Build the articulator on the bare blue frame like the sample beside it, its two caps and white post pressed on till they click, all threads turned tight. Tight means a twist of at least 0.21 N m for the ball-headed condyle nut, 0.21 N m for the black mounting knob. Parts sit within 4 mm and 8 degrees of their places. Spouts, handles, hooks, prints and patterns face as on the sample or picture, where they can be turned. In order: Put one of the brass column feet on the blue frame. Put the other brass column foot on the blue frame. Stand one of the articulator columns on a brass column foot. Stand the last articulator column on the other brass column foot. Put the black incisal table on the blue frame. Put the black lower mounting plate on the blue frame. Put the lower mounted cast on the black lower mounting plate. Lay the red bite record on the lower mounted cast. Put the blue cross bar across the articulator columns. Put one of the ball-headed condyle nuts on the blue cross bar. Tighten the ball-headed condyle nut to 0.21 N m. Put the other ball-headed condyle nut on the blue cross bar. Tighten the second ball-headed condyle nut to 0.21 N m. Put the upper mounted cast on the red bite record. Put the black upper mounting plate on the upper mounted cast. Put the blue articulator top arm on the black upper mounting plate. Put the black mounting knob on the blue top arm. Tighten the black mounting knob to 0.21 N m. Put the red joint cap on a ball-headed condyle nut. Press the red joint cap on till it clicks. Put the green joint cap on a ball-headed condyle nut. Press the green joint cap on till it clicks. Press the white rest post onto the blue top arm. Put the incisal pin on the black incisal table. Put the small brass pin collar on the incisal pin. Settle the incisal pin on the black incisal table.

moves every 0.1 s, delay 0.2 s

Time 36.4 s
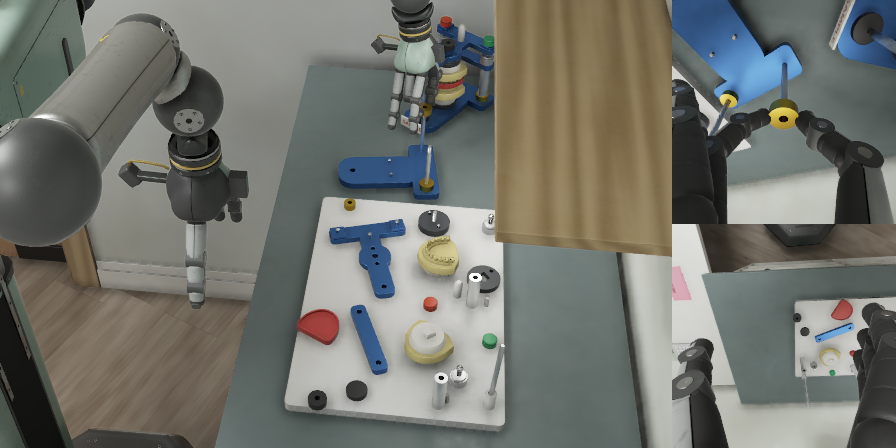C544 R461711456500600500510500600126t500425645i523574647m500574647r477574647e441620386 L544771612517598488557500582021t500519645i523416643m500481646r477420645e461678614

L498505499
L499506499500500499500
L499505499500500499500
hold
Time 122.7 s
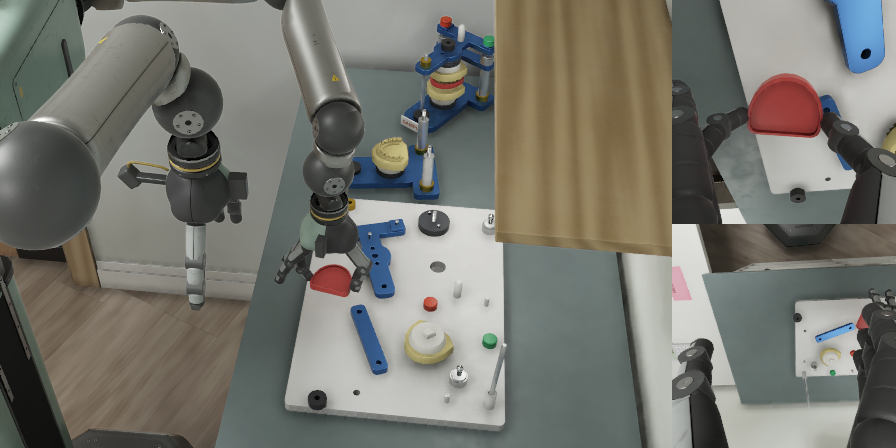C544 R461711455500600500510500600126t500425645i523574647m500574647r477574647e441620386 L500784517501600498598498480063t500542645i523415642m500462646r477420644e480683582

L515494549501467500500e487494529
L515493548500467500500
L515493546500468499500
L515494547501468499500
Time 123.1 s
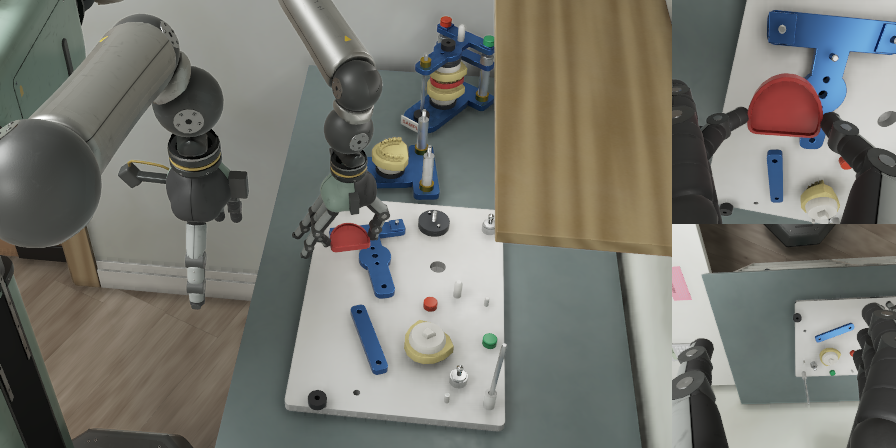C544 R461711455500600500510500600126t500425645i523574647m500574647r477574647e441620386 L508782539501600499595499530063t500542645i523414642m500462646r477421645e473681597

L515494547501467500500
L515494546500467500500
L515494547500467499500
L516493548501468499500
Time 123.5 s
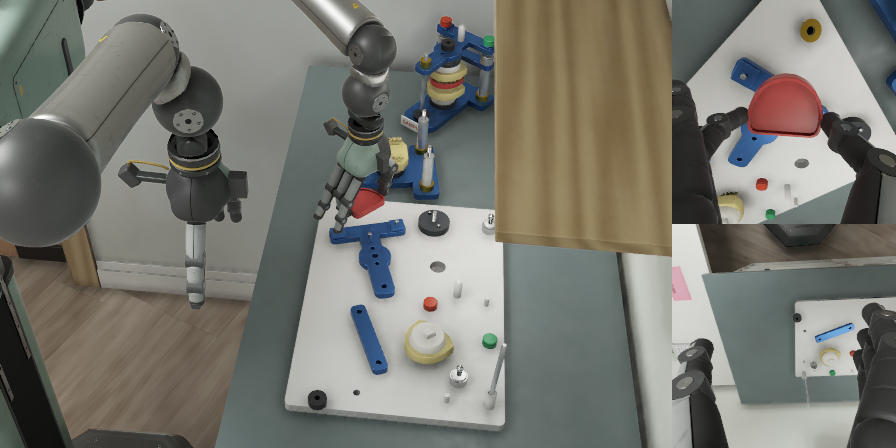C544 R461711456500600500510500600126t500425645i523574647m500574647r477574647e441620386 L516779559502600500569499572063t500542645i523414642m500462646r477421645e466680607

L516493550501468500500
L516493549500470499500
L516493548500473499500e498495504
L514495542501478500500
